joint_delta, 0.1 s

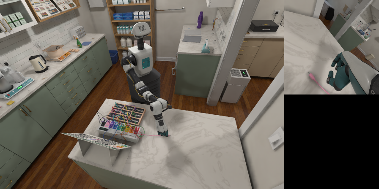R joints 54 -2 61 -8 -75 17, 701 -222 980, 4 7 -100, 97 -25 2, 6, tips 17 32 106, 18 62 108, 6 43 74, -10 40 66, -21 39 59. Torso joints 366. Base. Camera 1138 -562 1898, -67 30 -68, 48 87 -9

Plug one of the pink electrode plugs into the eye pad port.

R470460477380510615500t500499500i499500500m500500500r500500500l500500500 B500500500
